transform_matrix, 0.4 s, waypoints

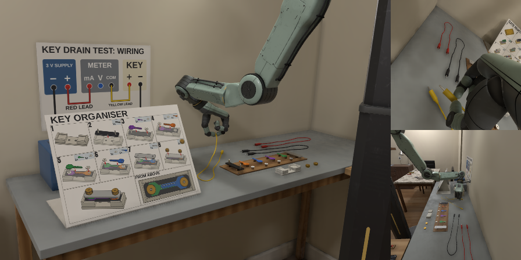R 500 -279 886, -7 -8 -99, -65 -75 11, 0, tips 22 42 128, 24 67 131, 8 53 81, -13 50 72. Base. Camera -134 1056 1265, 47 -85 -23, -87 -49 3
matrix: 0.756 -0.651 -0.073 0.500 -0.655 -0.751 -0.082 -0.279 -0.002 0.110 -0.994 0.886; gripper: 0.000; thumb: 0.022 0.042 0.128; index: 0.024 0.067 0.131; middle: 0.008 0.053 0.081; ring: -0.013 0.050 0.072
base: 0.000 0.000 0.000

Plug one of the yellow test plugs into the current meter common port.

matrix: 0.756 -0.651 -0.074 0.499 -0.655 -0.751 -0.082 -0.279 -0.002 0.111 -0.994 0.927; thumb: 0.022 0.045 0.127; index: 0.025 0.063 0.129; middle: 0.008 0.053 0.080
